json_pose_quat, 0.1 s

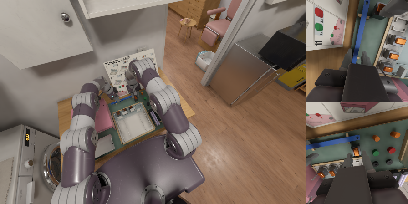R 557 -153 79, -2 0 -100, -1 -100 0, 32. L 602 -17 67, -1 -25 -97, -100 -2 2, 30. Base. Camera 8 -32 829, 48 -25 -84, -45 -89 0
{"right": {"position": [0.557, -0.153, 0.079], "rotation": [0.001, 1.000, -0.005, -0.008], "gripper": 0.032}, "left": {"position": [0.602, -0.017, 0.067], "rotation": [0.093, 0.709, -0.694, 0.082], "gripper": 0.030}, "base": [0.000, 0.000, 0.000]}

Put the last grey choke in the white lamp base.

{"right": {"position": [0.560, -0.152, 0.078], "rotation": [-0.001, 1.000, -0.005, -0.003]}, "left": {"position": [0.604, -0.017, 0.064], "rotation": [0.090, 0.700, -0.703, 0.090]}}
